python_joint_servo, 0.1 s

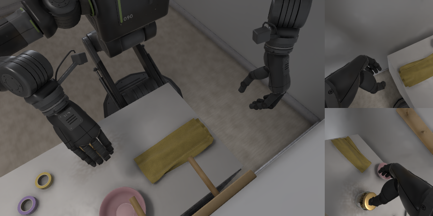R joints 69 84 -42 126 81 -75 27, 435 -333 144, -4 -1 -100, 97 24 -4, 85, tips 15 -3 124, 21 97 125, 4 97 125, -12 97 122, -27 98 106. L joints 111 32 -88 88 90 -74 66, 572 63 164, -29 -31 -91, -95 0 31, 35, tips 15 -22 125, 21 -72 125, 4 -71 125, -13 -72 121, -28 -74 109. Torso joints 169. Camera 725 -305 660, -45 27 -85, 57 82 -3
right.servo_j([1.203, 1.458, -0.725, 2.191, 1.418, -1.306, 0.477])
right.gripper.move(0.085)
right.move_thumb(0.015, -0.003, 0.124)
right.move_index(0.021, 0.097, 0.125)
right.move_middle(0.004, 0.097, 0.125)
right.move_ring(-0.012, 0.097, 0.122)
right.move_little(-0.027, 0.098, 0.106)
left.servo_j([1.941, 0.555, -1.542, 1.538, 1.566, -1.297, 1.157])
left.gripper.move(0.035)
left.move_thumb(0.015, -0.022, 0.125)
left.move_index(0.021, -0.072, 0.125)
left.move_middle(0.004, -0.071, 0.125)
left.move_ring(-0.013, -0.072, 0.121)
left.move_little(-0.028, -0.074, 0.109)
torso.move(0.169)

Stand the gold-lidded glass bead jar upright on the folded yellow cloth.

right.servo_j([1.193, 1.683, -0.793, 2.270, 1.512, -1.100, 0.413])
right.move_thumb(0.015, -0.004, 0.125)
right.move_middle(0.004, 0.096, 0.125)
right.move_ring(-0.012, 0.098, 0.122)
left.servo_j([1.955, 0.591, -1.529, 1.555, 1.583, -1.318, 1.137])
left.move_ring(-0.012, -0.072, 0.122)
left.move_little(-0.027, -0.074, 0.109)
torso.move(0.168)
